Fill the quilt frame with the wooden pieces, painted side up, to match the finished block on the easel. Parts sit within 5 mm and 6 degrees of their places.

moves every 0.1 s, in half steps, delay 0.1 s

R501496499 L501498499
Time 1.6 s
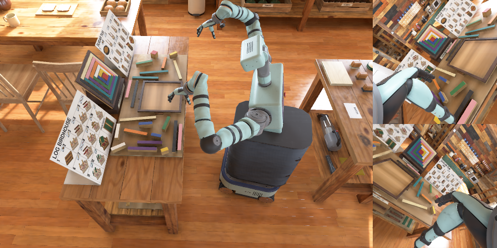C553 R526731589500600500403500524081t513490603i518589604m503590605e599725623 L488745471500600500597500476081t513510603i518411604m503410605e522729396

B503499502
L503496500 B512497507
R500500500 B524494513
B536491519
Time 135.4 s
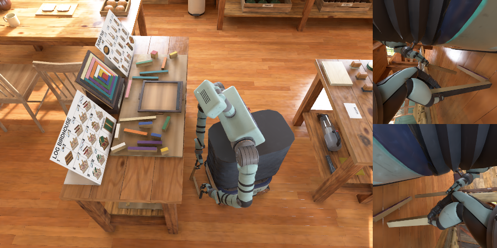C553 R513956487458586473544493410000t509533604i517536602m504553607e528859559 L524954436443582503509510401007t513471604i518451605m503451604e579859384

R476490494508520488500 L483492504489492498500
R474490496508520488500 L483492504489492498500
R474490496509520490500 L483492504489492498500
R476492494508520491500 L485492502490494496500
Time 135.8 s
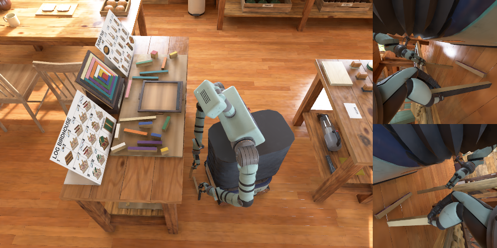C553 R508954486463591484530496405000t509533604i517536602m504553607e525858560 L520952436445583493515502401007t513471604i518451605m503451604e580859384

R487494496504512496500 L492494500494496497500
R496496499501504499500
R500496500
hold
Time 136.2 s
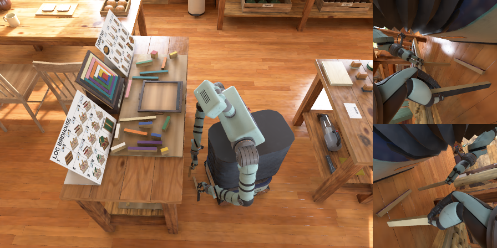C553 R505954486465593490522498402000t509533604i517536602m504553607e525858560 L518952436446583488518498402007t513471604i518451605m503451604e581859386

hold
B493497497
Rt506514495m500486493 B482492494
B477489492
B482492494
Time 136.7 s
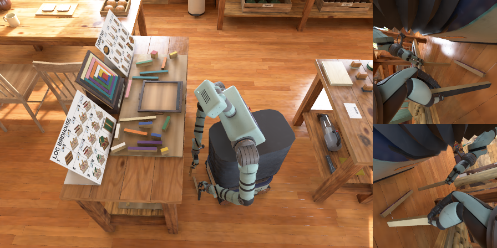C553 R508954489465593491521498402000t509533604i517536602m504553607e529858563 L521952439446584489517498401007t513471604i518451605m503451604e583859388

hold
hold
hold
hold
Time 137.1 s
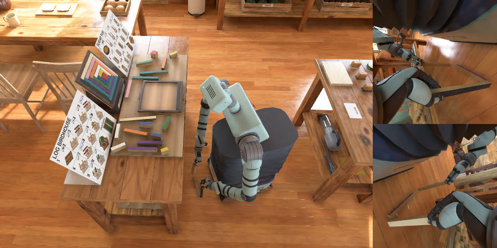C553 R512954493465593491520498402000t509533604i517536602m504553606e533858567 L524952443446583490516498401007t513471604i518451605m503451604e585859392

hold
hold
Lt502478490i499515493
hold
